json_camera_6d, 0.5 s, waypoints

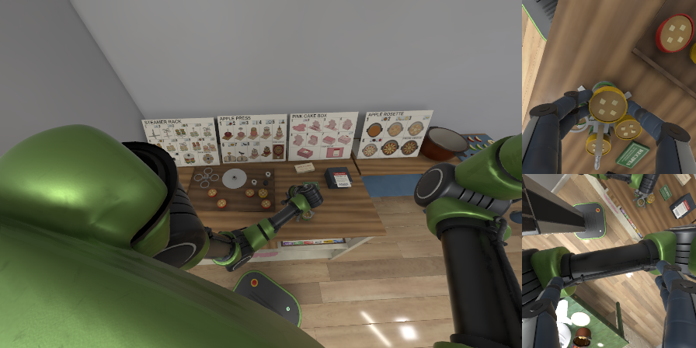R 301 106 176, 0 59 81, 54 -68 49, 126, tips 0 -75 146, 12 74 147, -12 74 147. L 163 165 899, -1 58 81, -44 -73 52, 44, tips 0 31 145, 12 -30 146, -12 -30 147. Base. Head 33 54. Camera 1706, 0 -59 -81
{"right": {"position": [0.301, 0.106, 0.176], "rotation": [-0.839, -0.440, 0.321, 0.544, -0.679, 0.493], "gripper": 0.126, "thumb": [0.000, -0.075, 0.146], "index": [0.012, 0.074, 0.147], "middle": [-0.012, 0.074, 0.147]}, "left": {"position": [0.163, 0.165, 0.899], "rotation": [-0.896, 0.356, -0.264, -0.443, -0.730, 0.521], "gripper": 0.044, "thumb": [0.000, 0.031, 0.145], "index": [0.012, -0.030, 0.146], "middle": [-0.012, -0.030, 0.147]}, "base": [0.000, 0.000, 0.000], "head": [0.576, 0.942]}

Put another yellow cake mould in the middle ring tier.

{"right": {"position": [0.300, 0.106, 0.176], "rotation": [-0.839, -0.440, 0.321, 0.544, -0.680, 0.492], "gripper": 0.126, "thumb": [0.000, -0.075, 0.146], "index": [0.012, 0.074, 0.147], "middle": [-0.012, 0.074, 0.147]}, "left": {"position": [0.173, 0.165, 0.898], "rotation": [-0.897, 0.358, -0.261, -0.443, -0.727, 0.524], "gripper": 0.029, "thumb": [0.000, 0.018, 0.142], "index": [0.012, -0.019, 0.144], "middle": [-0.012, -0.020, 0.145]}, "base": [0.000, 0.000, 0.000], "head": [0.575, 0.942]}
